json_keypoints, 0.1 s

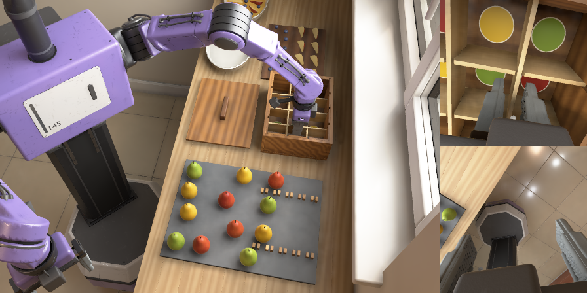R 553 -207 399, 0 0 -100, 0 -100 0, 94. L 395 585 59, 0 0 -100, 70 -71 0, 23. Base. Camera 929 -111 1205, -45 33 -83, 60 80 -1
{"right": {"points": [553.1, -206.7, 519.4, 553.1, -149.7, 399.4, 553.0, -263.7, 399.4]}, "left": {"points": [395.4, 585.3, 178.7, 410.4, 570.0, 58.6, 380.2, 600.6, 58.7]}, "base": [0.0, 0.0, 0.000]}

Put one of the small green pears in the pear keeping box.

{"right": {"points": [552.9, -207.1, 519.5, 552.9, -150.0, 399.5, 552.9, -264.0, 399.5]}, "left": {"points": [395.6, 585.4, 193.0, 410.5, 570.1, 73.0, 380.3, 600.7, 73.0]}}
